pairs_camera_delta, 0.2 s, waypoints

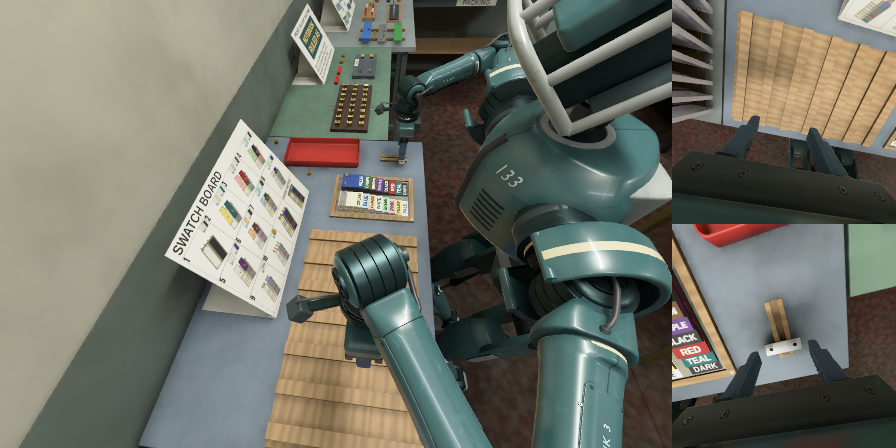R 220 -252 1022, 5 60 80, 13 -80 59, 66. L 46 174 474, 6 61 79, 13 -79 60, 66. Base. Camera 1515, -5 -61 -79

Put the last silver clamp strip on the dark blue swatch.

R: position x=+0 y=+2 z=+3 rotation rx=+0.1 ry=+0.1 rz=+0.0 | L: position x=+0 y=+0 z=+0 | base forward=+0 left=+0 turn_left=+0.0
